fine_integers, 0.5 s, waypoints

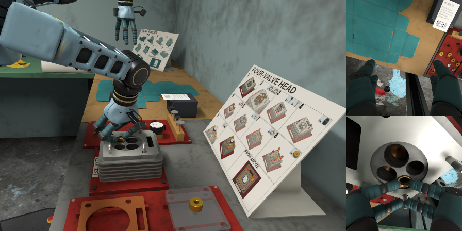R 329 -331 879, -8 32 -94, -96 -26 0, 15, tips 19 -15 109, 19 16 109, -19 10 107, -19 -11 107. L 518 134 1090, 0 0 -100, 0 -100 0, 112, tips 19 66 131, 19 -66 131, -19 -66 131, -19 66 131. Base. Camera 155 -934 1213, 47 80 -38, 87 -48 7
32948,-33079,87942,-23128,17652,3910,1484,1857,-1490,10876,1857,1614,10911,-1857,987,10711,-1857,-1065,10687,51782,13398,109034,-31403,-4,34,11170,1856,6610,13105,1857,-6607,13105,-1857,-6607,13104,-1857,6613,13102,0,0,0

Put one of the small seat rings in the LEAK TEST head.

32996,-33046,87824,-23128,17647,3903,2262,1857,-1906,10865,1857,2011,10908,-1857,1387,10711,-1857,-1465,10687,51771,13399,109036,-31406,-3,42,11170,1856,6610,13105,1857,-6607,13105,-1857,-6607,13105,-1857,6613,13102,1,0,2
